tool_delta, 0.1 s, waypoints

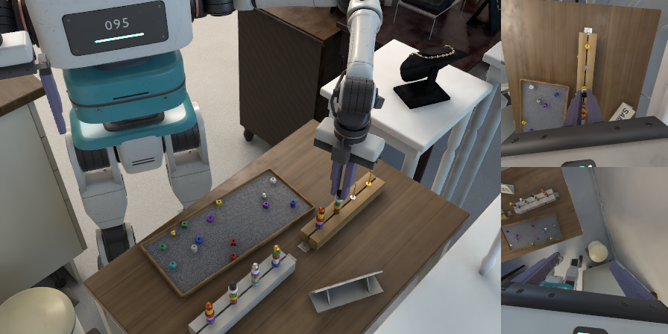R -378 582 644, 0 100 0, -95 0 -30, 128. L 194 863 770, 0 100 0, 84 0 -54, 12. Camera 966, 0 72 70, 100 0 0

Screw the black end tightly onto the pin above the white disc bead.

R501499500 L500500506500500500496
